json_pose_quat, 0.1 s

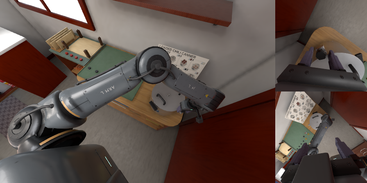R 450 -13 745, 16 11 -98, -31 -94 -16, 94. L 545 -41 171, 0 0 -100, -68 74 0, 50. Base. Head 47 63. Camera 203 46 789, 31 33 -89, 73 -68 0
{"right": {"position": [0.450, -0.013, 0.745], "rotation": [0.067, -0.981, 0.164, -0.072], "gripper": 0.094}, "left": {"position": [0.545, -0.041, 0.171], "rotation": [0.001, -0.362, 0.932, 0.001], "gripper": 0.050}, "base": [0.000, 0.000, 0.000], "head": [0.818, 1.098]}

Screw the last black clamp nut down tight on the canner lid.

{"left": {"position": [0.545, -0.040, 0.177]}}
